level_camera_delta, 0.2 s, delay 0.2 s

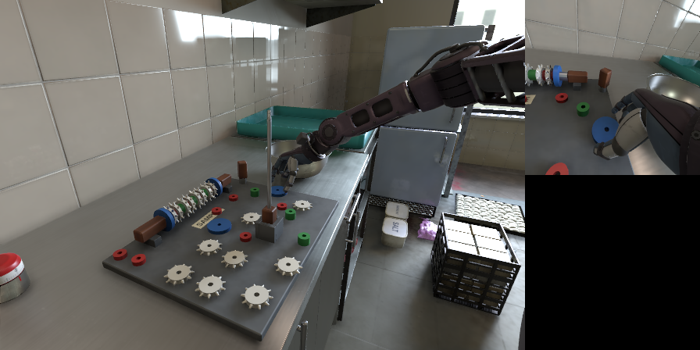R 40 328 700, -40 89 -22, -47 0 88, 38, tips 13 5 104, 13 74 106, 5 36 63, -8 34 56, -17 33 50. Base. Camera 372, 0 40 92, 100 1 0

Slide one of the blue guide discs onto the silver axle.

R498511503500500500501t500500501i500501500m500500500r500500500l500500500 B500500500
